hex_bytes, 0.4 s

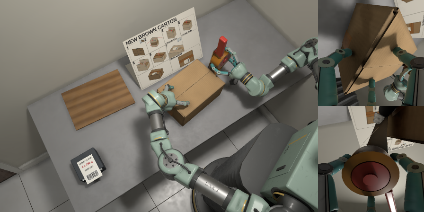R 313 1059 731, -67 0 75, -57 -65 -51, 99, tips 0 -59 147, 52 26 147, -48 29 146. L 80 1126 524, 45 80 39, -27 -30 91, 107, tips 0 64 146, 50 -29 147, -56 -29 146. Base. Camera 1252, 0 92 40, 100 0 0

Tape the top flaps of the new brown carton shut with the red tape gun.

6E494D7F87F681174B67C8008008007F48097F380080080080080080080080080058F8007F17F67E780F80081880D7FF800800800
